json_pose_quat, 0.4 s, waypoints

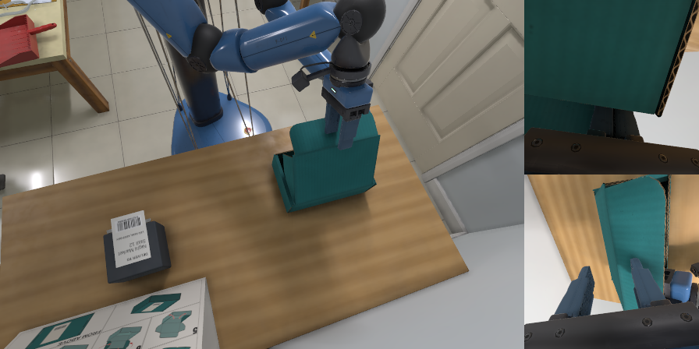R 566 75 227, 41 -11 -91, -87 24 -42, 50. L 619 178 103, 96 -24 -18, 24 97 -3, 6. Base. Camera 697 -230 699, -27 23 -93, 53 85 6
{"right": {"position": [0.566, 0.075, 0.227], "rotation": [0.133, -0.592, 0.776, -0.172], "gripper": 0.050}, "left": {"position": [0.619, 0.178, 0.103], "rotation": [0.636, 0.083, 0.762, -0.087], "gripper": 0.006}, "base": [0.000, 0.000, 0.000]}

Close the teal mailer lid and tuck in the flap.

{"right": {"position": [0.579, 0.071, 0.186], "rotation": [0.111, -0.597, 0.782, -0.141], "gripper": 0.045}, "left": {"position": [0.621, 0.178, 0.102], "rotation": [0.630, 0.087, 0.768, -0.082], "gripper": 0.000}}
